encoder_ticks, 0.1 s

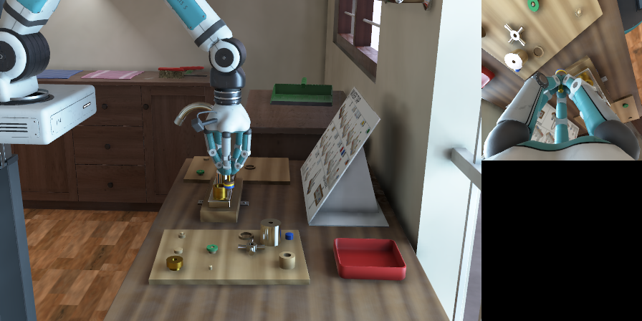R joints 5 28 112 1 40 -97, 547 -38 957, -1 1 -100, -3 100 1, 3, tips 0 -10 147, 8 -3 149, 4 7 148, -6 8 148, -11 -4 147. Torso joints 736. Base. Camera 677 -1242 1352, -8 95 -30, 100 8 0
2102,2368,3325,2057,2503,945,3,0,-10,147,8,-3,149,4,7,148,-6,8,148,-11,-4,147,736,0,0,2048

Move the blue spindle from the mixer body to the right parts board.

2166,2415,3273,2051,2506,886,0,0,-4,143,-3,1,143,-2,-3,141,1,-2,142,-2,-1,142,737,0,0,2048
